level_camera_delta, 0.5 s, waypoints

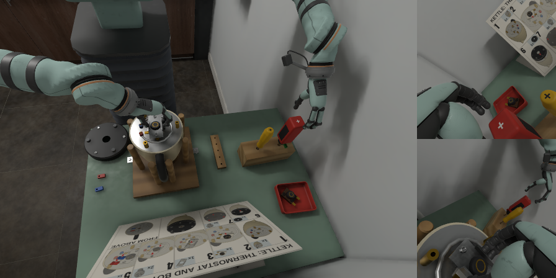R -113 480 319, -1 100 0, 97 1 22, 33, tips 13 16 104, 17 61 105, 4 61 105. L 310 445 345, 0 100 0, -22 0 97, 58, tips 13 -4 105, 18 -74 106, 4 -74 106. Base. Camera 693, 7 87 50, 100 -8 0

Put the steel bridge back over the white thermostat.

R499500501500500500485t501520495i501487497m500494498 L501500500501502500501t500500500i500500500m500500500 B501500500
